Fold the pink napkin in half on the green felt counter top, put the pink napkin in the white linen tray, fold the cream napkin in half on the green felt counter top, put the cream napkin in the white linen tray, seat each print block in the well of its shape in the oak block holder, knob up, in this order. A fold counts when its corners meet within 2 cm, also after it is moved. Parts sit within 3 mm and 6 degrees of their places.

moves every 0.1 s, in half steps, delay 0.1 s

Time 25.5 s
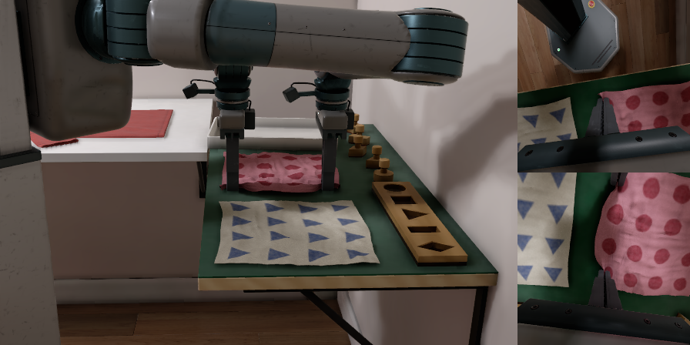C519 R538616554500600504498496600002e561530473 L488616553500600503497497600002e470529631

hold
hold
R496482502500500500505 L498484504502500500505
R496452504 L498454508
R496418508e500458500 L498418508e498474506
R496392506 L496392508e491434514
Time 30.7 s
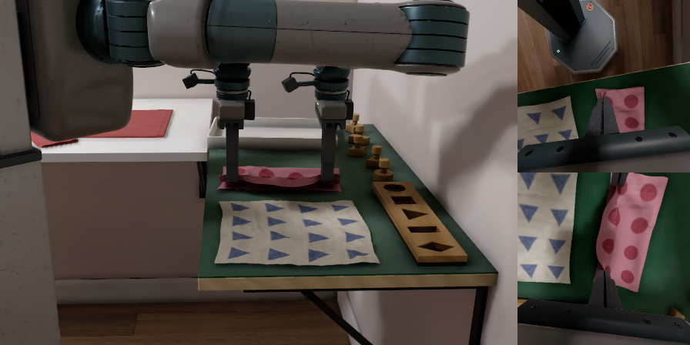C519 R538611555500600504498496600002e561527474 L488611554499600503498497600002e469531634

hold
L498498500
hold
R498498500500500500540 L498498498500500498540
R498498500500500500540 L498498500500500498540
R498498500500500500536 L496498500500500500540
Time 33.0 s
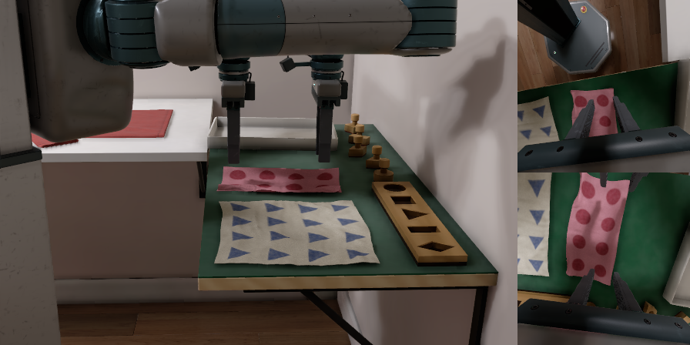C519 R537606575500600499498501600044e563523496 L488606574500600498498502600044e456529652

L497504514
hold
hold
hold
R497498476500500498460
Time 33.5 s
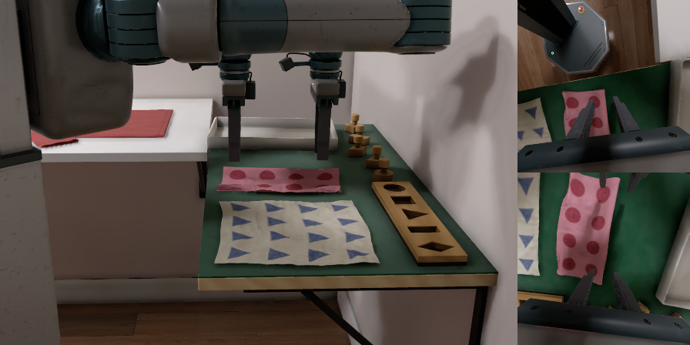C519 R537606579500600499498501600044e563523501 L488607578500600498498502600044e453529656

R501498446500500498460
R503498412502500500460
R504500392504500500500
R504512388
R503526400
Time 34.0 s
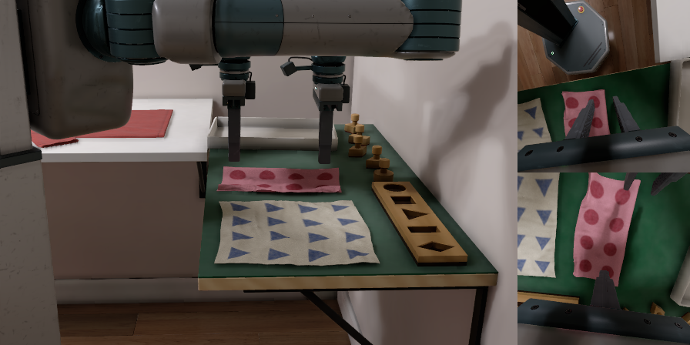C519 R537606565500600500498500600000e563524489 L488607578500600498498502600044e453529656

R500538432
R498544466
R499538490
R498530498e502508502
R498516500
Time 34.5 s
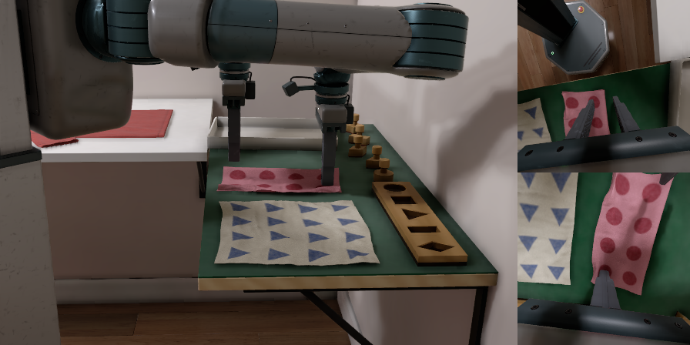C519 R538614554500600501498499600000e561528475 L488607579500600498498502600044e452529656

R498506500
R498500500
hold
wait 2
R497500510
R497498518
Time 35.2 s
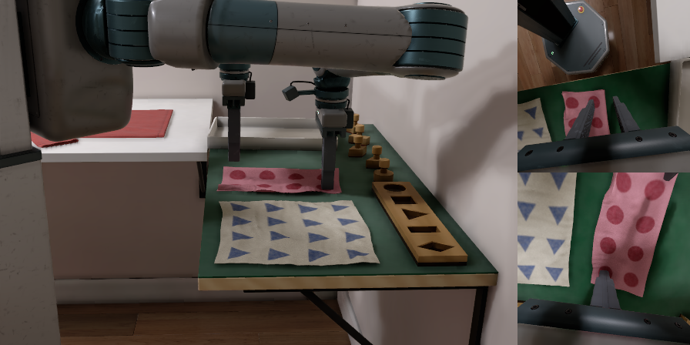C519 R538616554500600500498500600000e561528475 L488606579500600498498502600044e453529656

R497492522
R497482518
R497464512
R498448508
R497440522
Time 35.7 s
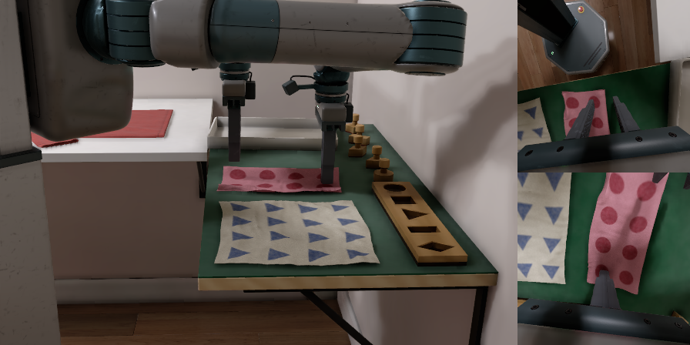C519 R538613558500600500498500600000e562527478 L488607579500600498498502600044e453529656

R496444542
R495460564
R496476576
R496486574
R497492564
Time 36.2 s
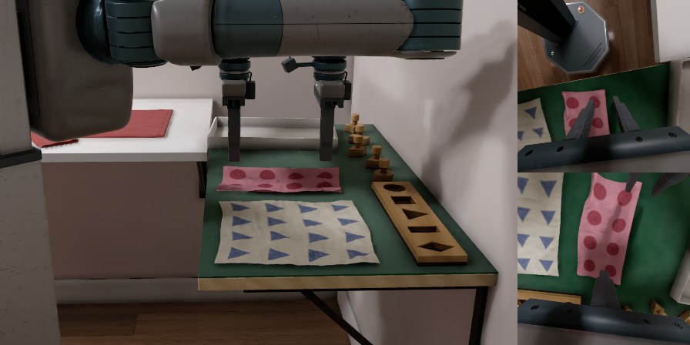C519 R538604568500600500498500600000e563523487 L488607579500600498498502600044e453529656

R496494542
hold
hold
R498498502
hold
hold
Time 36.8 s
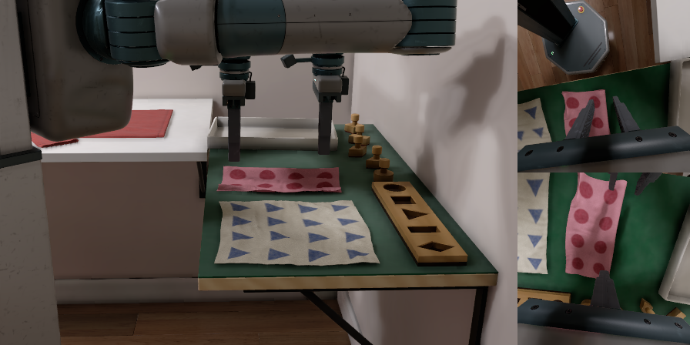C519 R538603575500600500498500600000e563523495 L488606578500600498498502600044e453529656

hold
R497500476e499496480 L497498476500500500460
R499502450e498496454 L497498450502500500460
R500504418 L496498416502500500474
R501508400 L497500398504500500500
R501528406 L495516398
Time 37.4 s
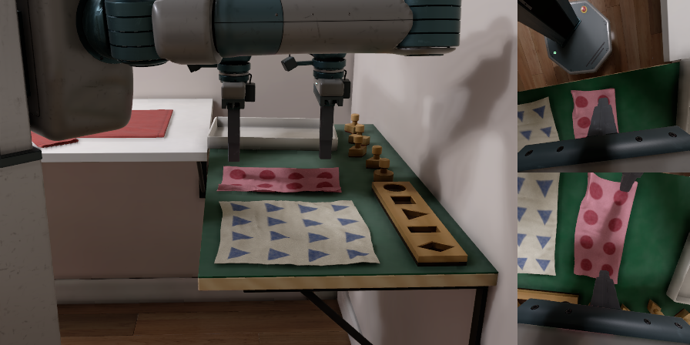C519 R538604567500600501498499600000e563522489 L488606570500600499498501600000e457529651

R498546426 L497530414
R498554458 L497540446
R497550482 L497542474
R496538496 L496536492
R498526500 L496528498
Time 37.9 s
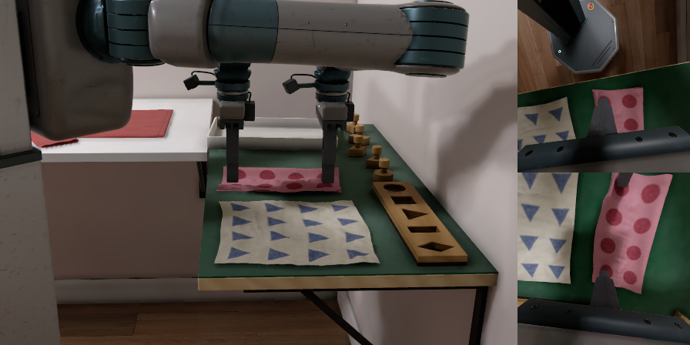C519 R538613555500600501498499600000e561527475 L488613556499600500498500600000e466534637

R498514500 L498516500
hold
R498502500 L498506500
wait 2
R499500510 L496502506
R499500520 L491498512
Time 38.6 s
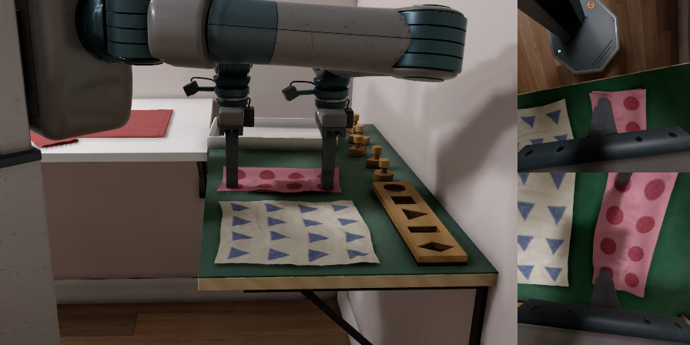C519 R538616555500600500498500600000e561529476 L488615556500600500498500600000e466536637

R501496524 L491488512
R499488524 L493474512
R499470516 L495454510
R497450510e502472506 L497442514e496476506
R497440520e503466516 L496446530e484458529
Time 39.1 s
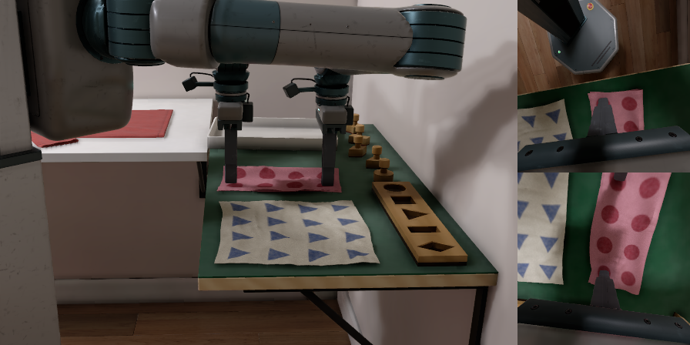C519 R538614558500600500498500600000e562529479 L487612558500600499498501600000e465534639

R496440538 L495458548e474466543
R495456562 L497474566
R496472576 L496484572
R494486576 L496490568
R494490568 L497494556
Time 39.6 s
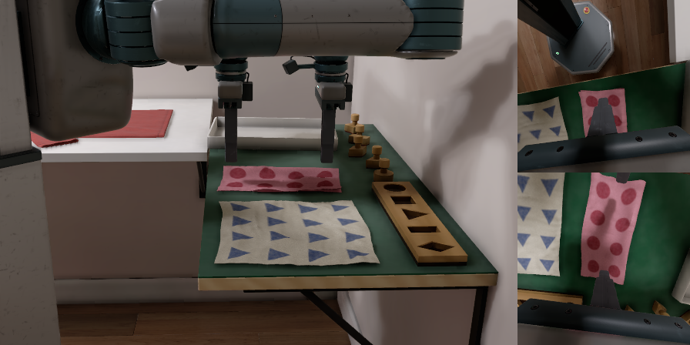C519 R538604567500600500498500600000e563523487 L487604568500600499499501600000e460527648

R496494544 L496496536
hold
R498498506
hold
hold
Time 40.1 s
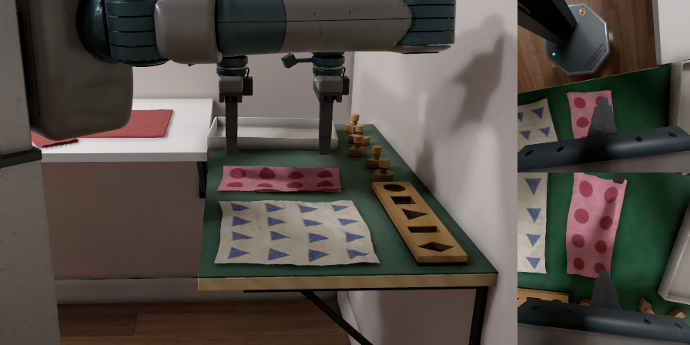C519 R538604576500600500498500600000e563522496 L487604575499600499499501600000e455527653

hold
hold
R505506514498500500527 L511502515500500498527
R511516527 L525508527498500498500
R511534529496502500500 L524528531
R505548518 L517548523
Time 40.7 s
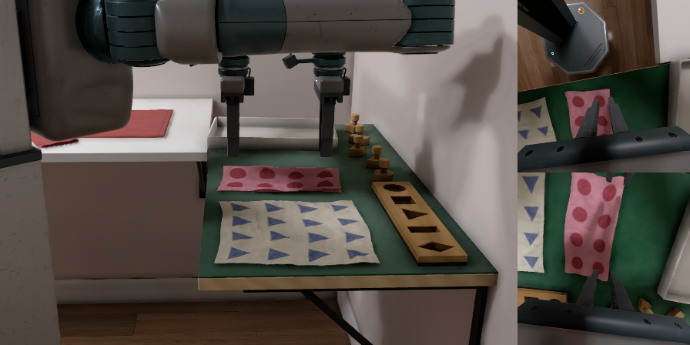C519 R539605578500600500498500600027e563523498 L488604577500600500499500600027e454527654

R502550506 L505556510
R500546500 L502552502
R498534498500500500500 L498538498
R496526500 L498528500
Re500506506 L498516500
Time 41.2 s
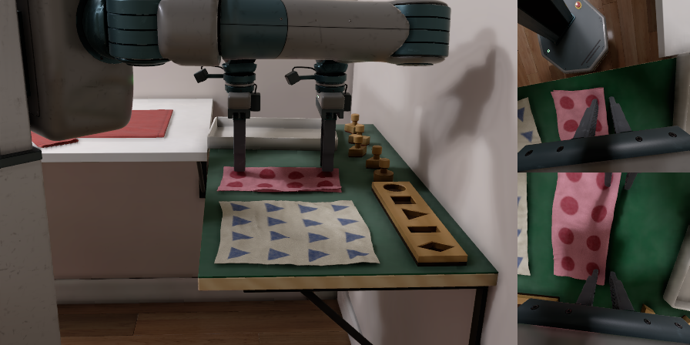C519 R540614580500600498499502600027e563528502 L491614580500600499499501600027e453534655

hold
hold
hold
L498504502500500500500
R498500500500500500495 L498504500500500500495
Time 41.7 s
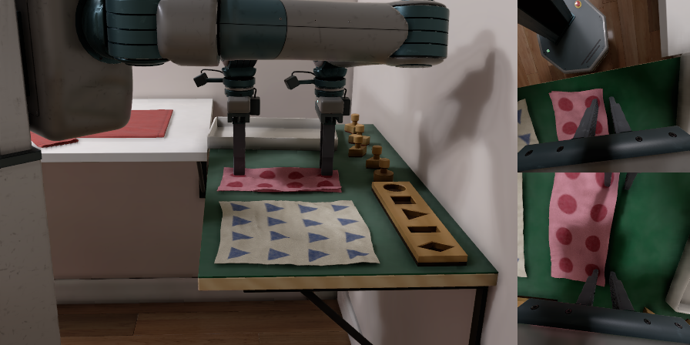C519 R540616580500600498499502600027e563529502 L491615579500600498499502600027e453535655

R498502498 L498504498
R498504494500500500495 L498504494
R498504492 L498506494500500500495
R499504490500500500495 L499506490
R499504488 L499506490500500500495
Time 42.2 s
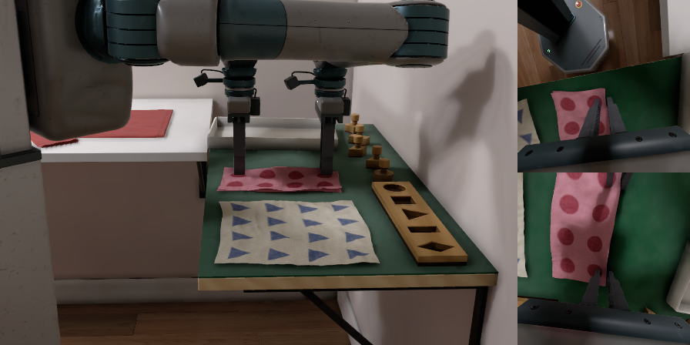C519 R540616579500600498499502600013e563529502 L491615579500600498499502600017e453535655

R499504488500500500496 L499506488
R499504486 L499506490500500498497
R499504488500500500497 L499506490
R499504490 L498506492500500500497
hold
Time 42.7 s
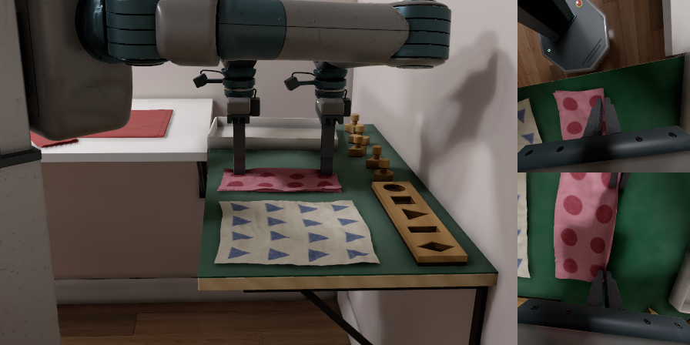C519 R540616578500600499499501600006e563529500 L491615577501600498499502600002e454535654

hold
hold
R498500494 L498502494500500500497
R499482484 L497484486
R499458472498500500500 L497460474498500500500
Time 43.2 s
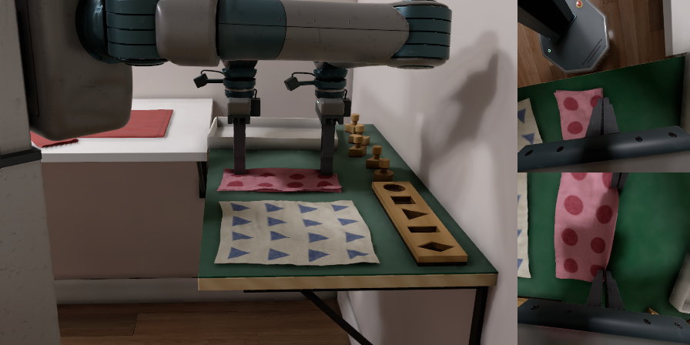C519 R540616577500600499499501600006e563529499 L491615577500600499499501600002e455535653

R500430462494500500497 L498430462492500498505
R498412454486500499500 L496412454488500499500
R499402452480500499500e498442496 L497404452480500499500
R499400452474500499500e495434510 L499402452476500501500
R501398452470500498505 L498402454472500501500
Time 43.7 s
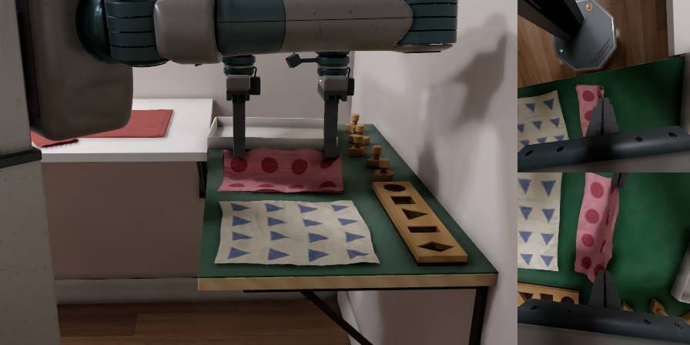C519 R540601569500600492499508600001e563522494 L491601568501600491499509600002e457529651

R499398452470500498500 L499402452470500498500
R499396452470500498500 L499400452470500498500
R499400452470500498500 L498402454472500499500
R498412458472500499500e491440520 L498416460476500501500e492484506
R500430468478502499500e487434519 L498432468480500501500
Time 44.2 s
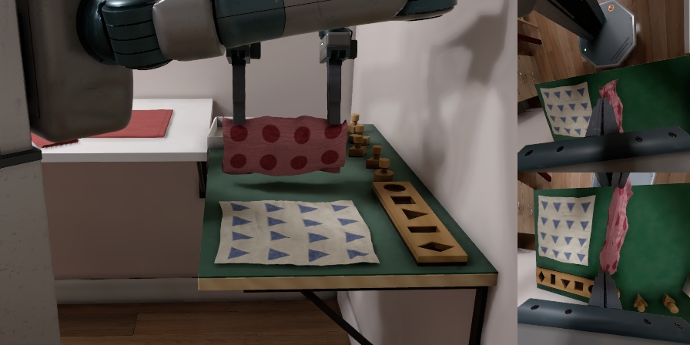C519 R540581559501596472499528596002e562509496 L492580559502596471499529596002e455525654

R499454480486502499500 L497458480486500499500
L497478490
hold
hold
hold
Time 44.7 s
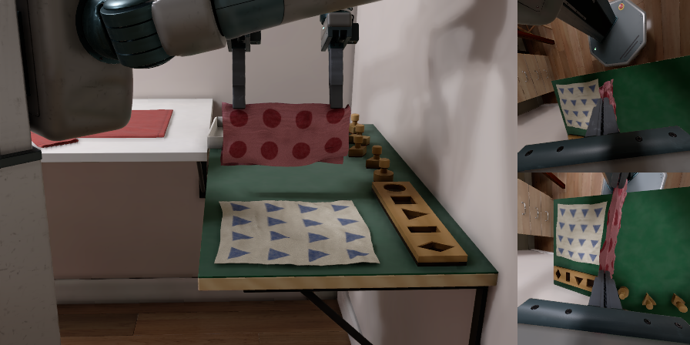C519 R541573555501593464500536593002e560500498 L492573555502593464499536593002e454523655

hold
R496498500
hold
L496500500
hold
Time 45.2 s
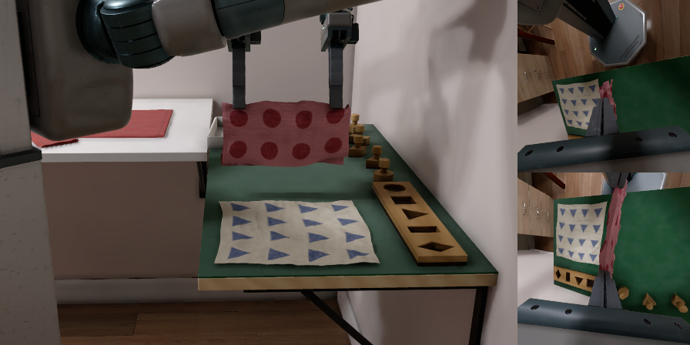C519 R540573555501593464500536593002e560500498 L492573555502593464499536593002e454523655

hold
hold
hold
hold
hold
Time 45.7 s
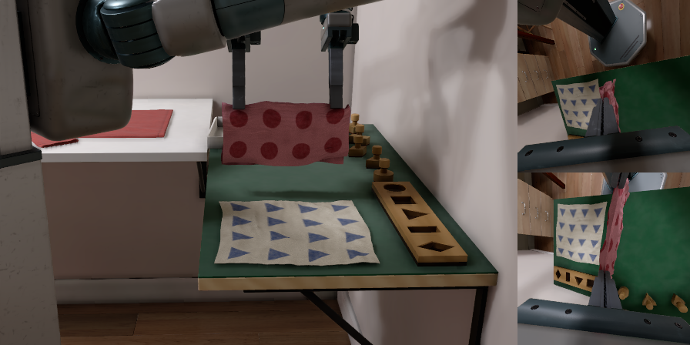C519 R540573555501593464500536593002e560500498 L492574555502593464499536593002e454523655

R497498528 L494500530500502500500
R493500558 L491500560
R491500588500502500500 L489500592
R489500604 L488502610500504500500
R488500610500504498500e482498607 L488502616
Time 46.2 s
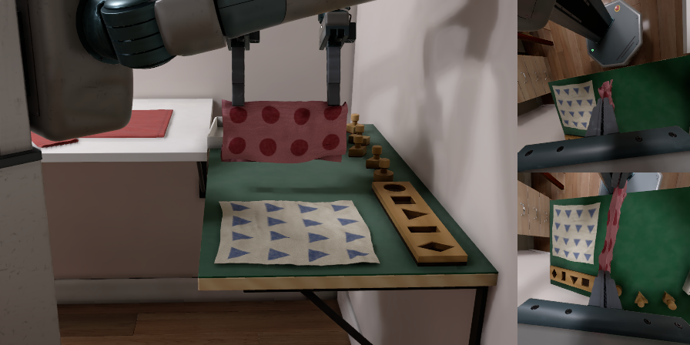C519 R540574565500593464500536593002e559500506 L491574565502593464500536593002e449525660

R488502608e478502609 L488502616500504502500
R490502608e472500611 L488500614500504502500
R490500610502502500500 L488500616
R490500612502504500500 L488502616502504500500
R488502610e456496608 L490502616
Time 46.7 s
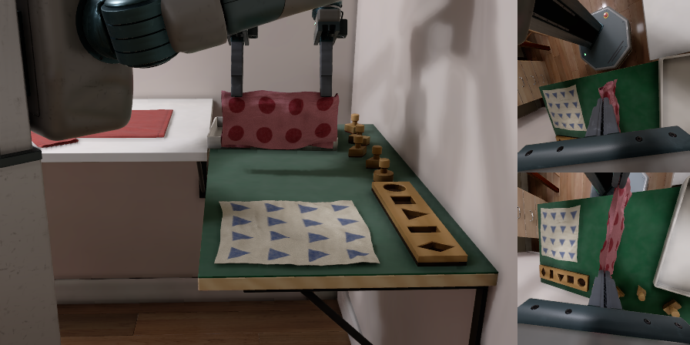C519 R538574588499593464502536593002e555500528 L489574589500593463502537593002e433528673

R488506606500504498500e450492604 L490506612502504500500
R491508600e449496599 L490510606
R491520586e455514588 L491522590
R494534570 L494534572
R497550552 L495550554
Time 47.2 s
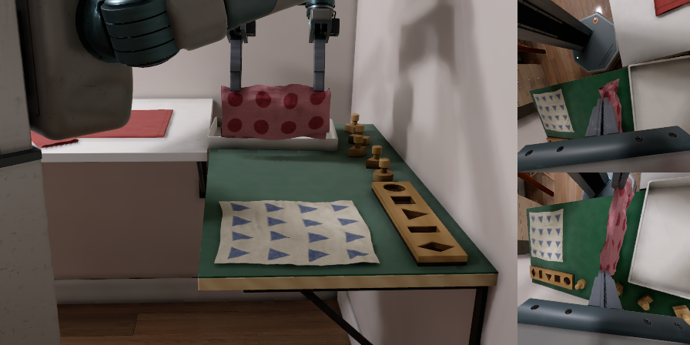C519 R536577609499593463505537593002e546500548 L487577611499593464504536593002e419530680

R500556542 L500556544
R502552546506500500500 L500552546504502500500
R501542556510500499500 L501542556510502501500e482508507
R501530564514500499500 L501530564514500499500
R500524568516500499500 L500522568516500499500
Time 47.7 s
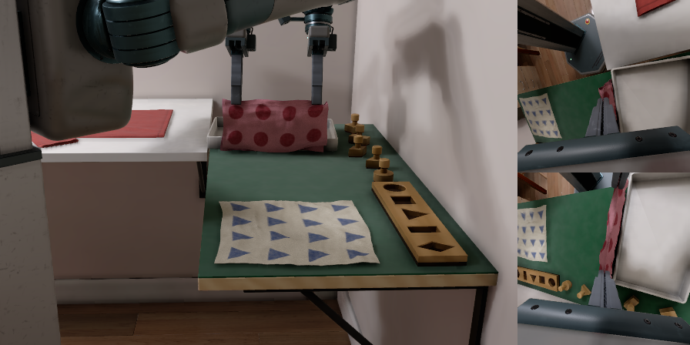C519 R537587620499594466505534594002e541508558 L488587623499594466505534594002e413536683

R500524568518500499500 L500524568516500499500
R503530566518500499500 L500528568516500499500
R503538562518500499500 L501538562516500501500
R501546558516500499500 L501544558516500501500
R501550554516500499500 L501550554518500501500
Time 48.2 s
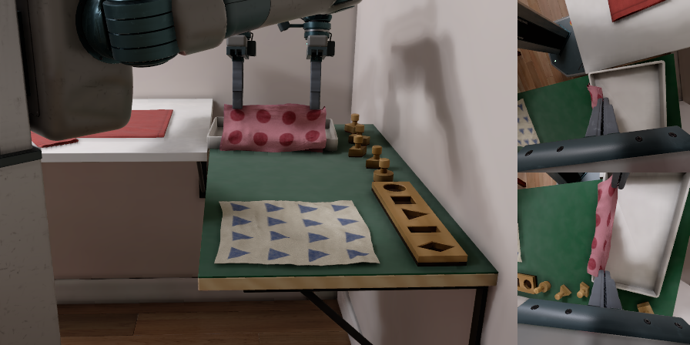C519 R537594634499597477505523597002e537513565 L488594637500597477505523597002e410535684

R501552552516500499500 L499552552518500499500
R501552552518500499500 L499554552518500499500
R501552552518500499500 L501552552516500499500
R501552552518500499500 L501550552516500499500
R501550552516500499500 L501548552516500499500
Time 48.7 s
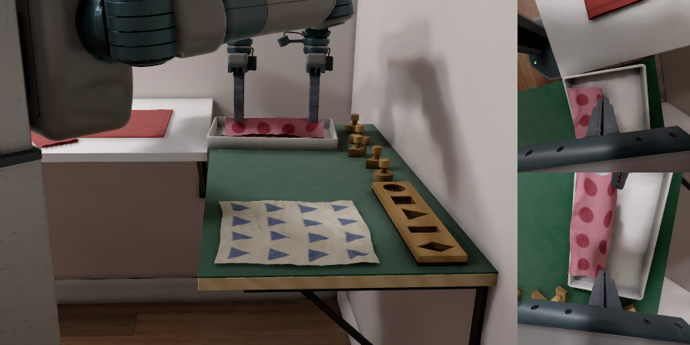C519 R538605646499599488505512599002e533521570 L488605648500599488505512599002e408538684

R501542554516500499500 L501542554516500499500
R501532552514500499500 L501534552514500499500
R500520536510500499500 L500520538
R501508518506500498500 L499508518506500500500
hold
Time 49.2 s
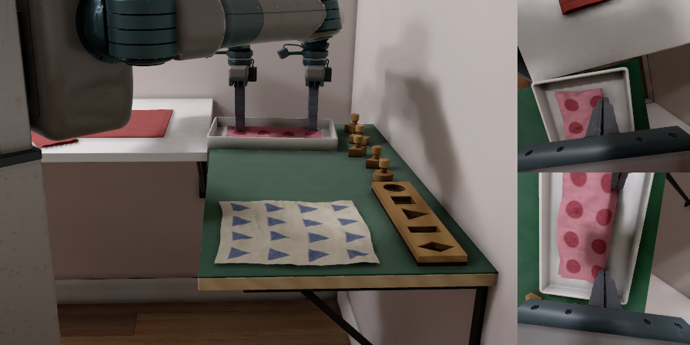C519 R538613656500600497505503600002e529528575 L488613659500600497505503600002e407541684

R500498498
hold
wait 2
L500498498
R500498494 L502498496
hold
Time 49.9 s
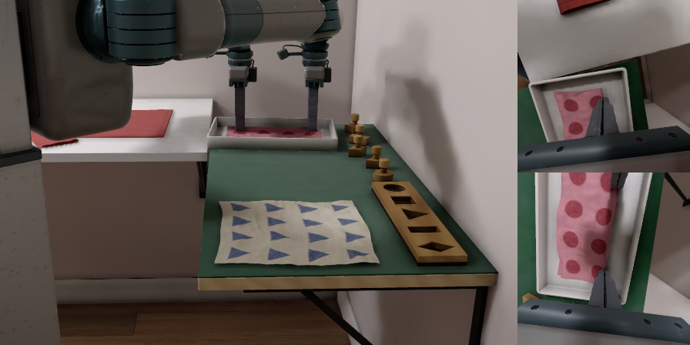C519 R538613657500600498505502600002e528528575 L488613659500600498505502600002e407541684

hold
L500496496
hold
hold
R500498496500500500520 L500498498500500500520
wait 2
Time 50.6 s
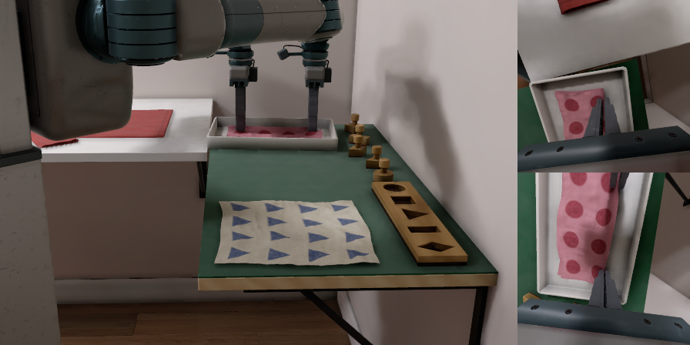C519 R538613656500600498505502600014e529528574 L489613659500600498505502600020e407541684

hold
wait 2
R498486498 L498486496
R498466498 L498466496
R498446500 L500446500
R500434502 L500434504
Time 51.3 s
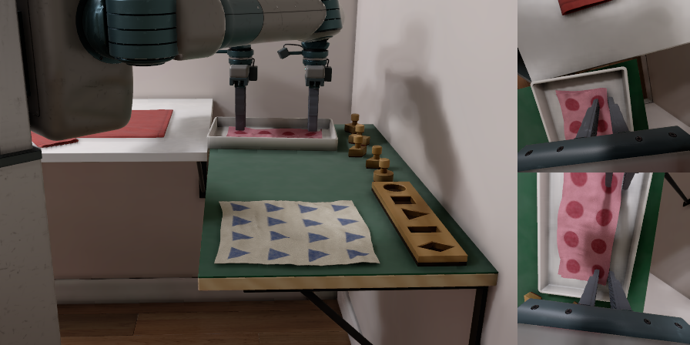C519 R538612657500600498505502600022e529527574 L489611659500600498505502600022e407540684

R500432508 L499434510
R499438512 L499438514
R499452514 L499454514
L499470510
hold
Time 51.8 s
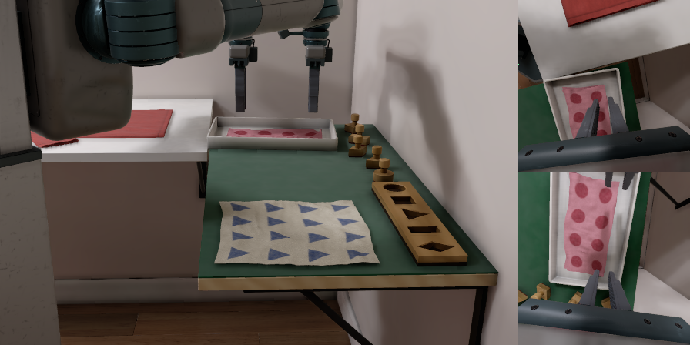C519 R538599659500600498505502600022e527521576 L489599661500600498505502600022e407533685

hold
hold
hold
B503497497
B510491488
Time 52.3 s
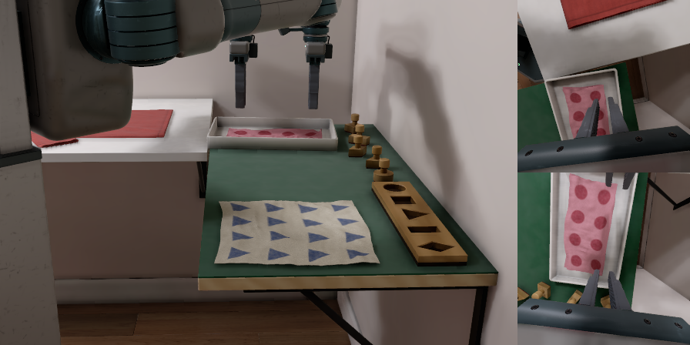C519 R538598659500600498505502600022e526521577 L489598662500600498505502600022e407533685

B517484480
R508502494 B518484479
B511490488
hold
hold
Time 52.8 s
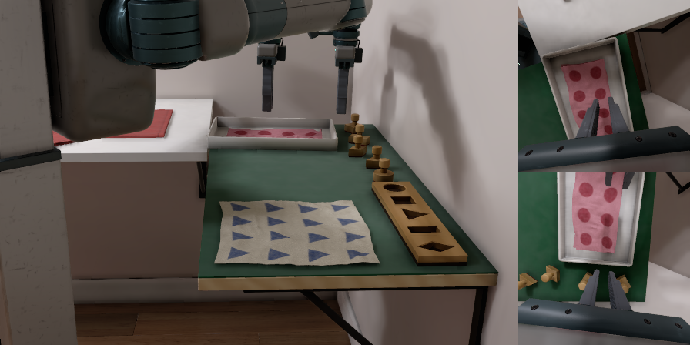C519 R556599651499600498511502599022e538521570 L507598657499600498510502599022e425533685

hold
hold
hold
hold
hold
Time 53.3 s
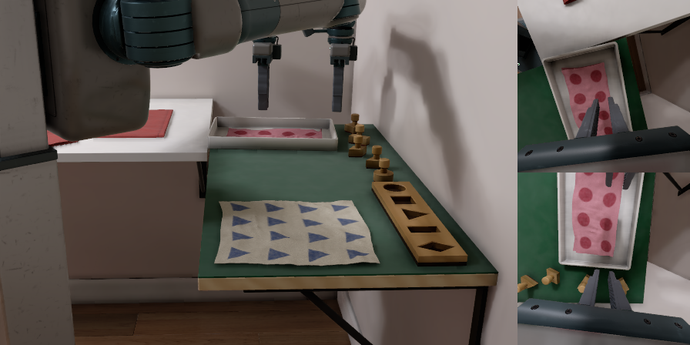C519 R554598652500600498510502599022e537521570 L504598657500600498510502599022e423533685

hold
hold
hold
hold
hold
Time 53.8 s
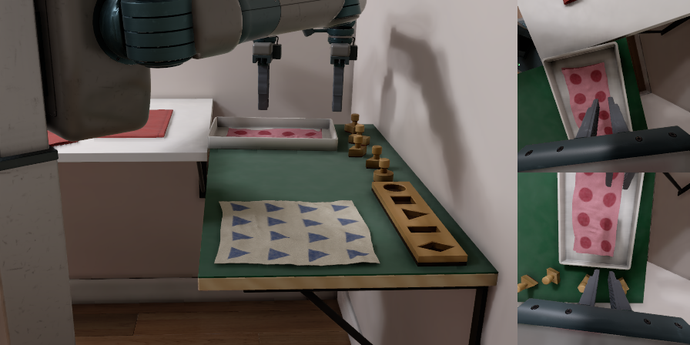C519 R554598652500600498510502599022e537520570 L504598657500600498510502599022e423533685

R495488472500500500516 L497488472500500500516
R495478446500498500500 L493480444500498500500
R493476409 L491478405
R490482385502496500500 L488482379500496500500
R487490369 L485490365500496500500
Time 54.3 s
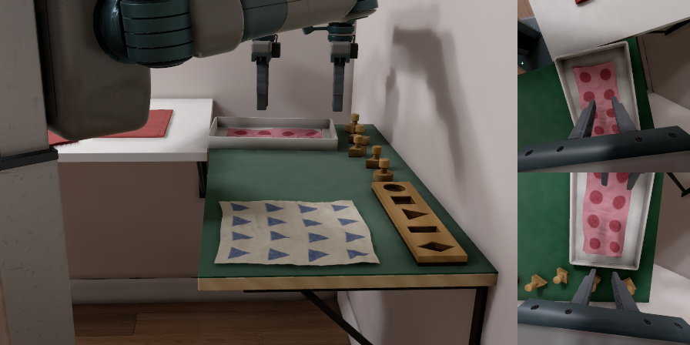C519 R553595643500600498509502600038e544517562 L503595648500600498509502600038e425532684

R487494365500496502500 L483496361500496500500
R485498363498496502500 L483498359500496502500
R485498363498494502500 L483500359500496502500
R487500363 L483500359500496502500
R487500363498496502500e540486384 L483500359498496500500
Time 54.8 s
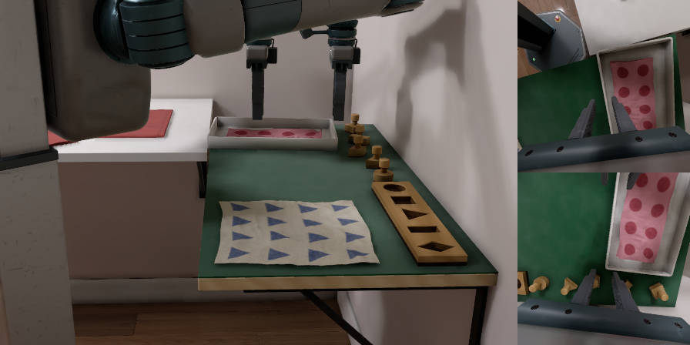C519 R550594616501600499506501600038e560511537 L500595619500600499506501600038e437532678

R485500363498496502500 L483498361498496500500
R485498363 L483498361498496500500
R485500363498496500500 L483498361500496500500
R487498363498496500500 L483498359500496500500
R485498365498494502500 L483498359498496500500
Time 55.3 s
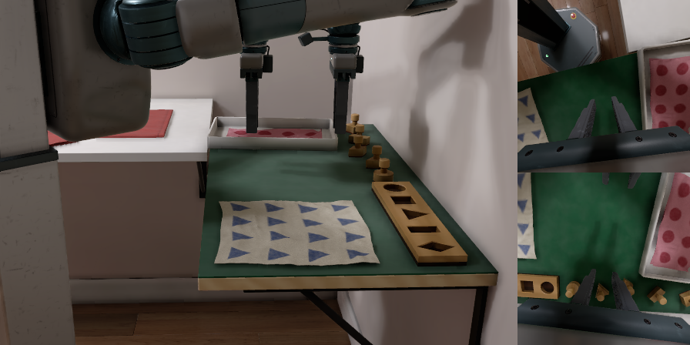C519 R547595588500600499503501600038e567509511 L497595590500600499503501600038e455534666

R485498365 L483498361498496500500
R485500365498496502500e501504376 L483500361498496500500
R485502367498496500500e495504374 L483502363498496500500e578500392
R485508367500496500500e487510375 L481508363500496500500
R483518369498496500500 L481516365500496500500
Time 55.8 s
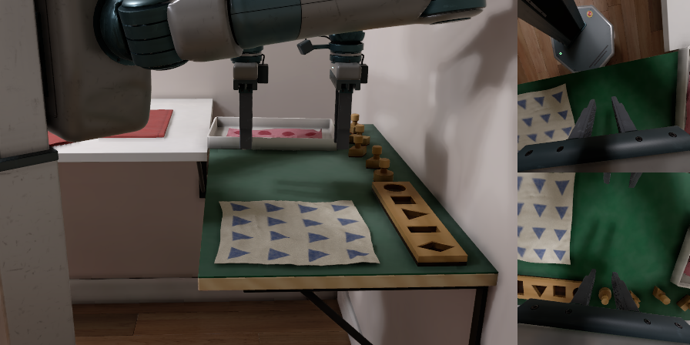C519 R545595560500600499500501600038e568509484 L495595561500600499500501600038e473534646

R485532375498496500500 L483530369498496500500
R486544385498496500500 L484542379498496500500
R489548407 L487548401
R490544431 L490544425
R492528460 L492530456
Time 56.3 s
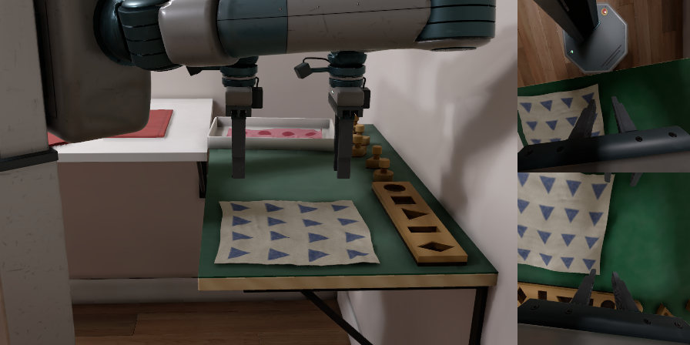C519 R542603536500600499497501600038e564516459 L492602536500600499497501600038e485538622

hold
hold
hold
hold
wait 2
R498498502 L496500502
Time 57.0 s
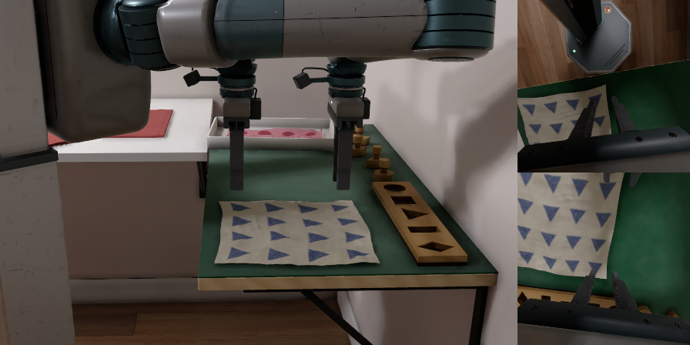C519 R542605532500600498497502600038e563518454 L491605532500600498497502600038e487541617

R498498504
hold
L498498502
hold
hold
R494518498 L494518496
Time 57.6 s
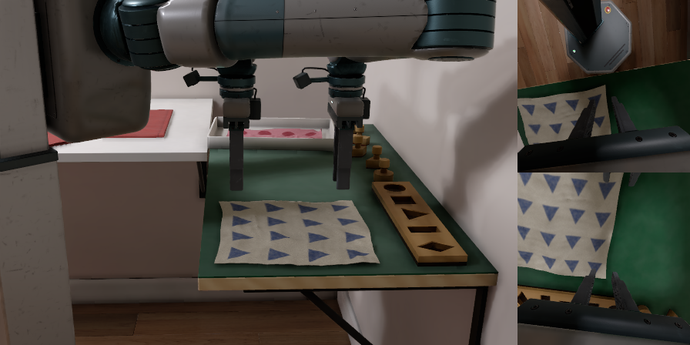C519 R542606533500600498497502600038e563518455 L491606532500600498497502600038e487541617

R492538496 L492538494
R492550496 L490550491
R496546498e504520504 L492546494
R496536500e504514506 L494536496
R496526500e504506504 L496526498
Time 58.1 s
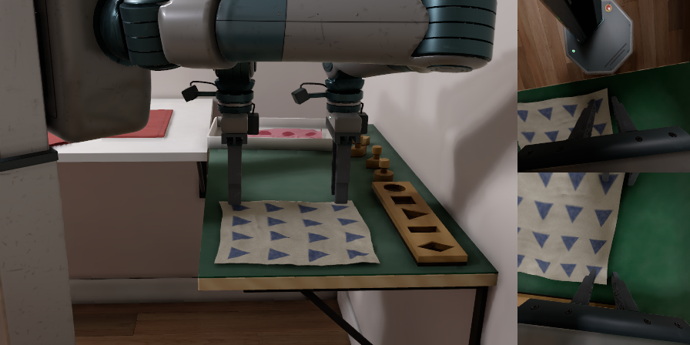C519 R541613532500600498497502600038e563522456 L490613531500600498497502600038e486545616

R496516500 L498516500e496518504
Le498510502
hold
hold
hold
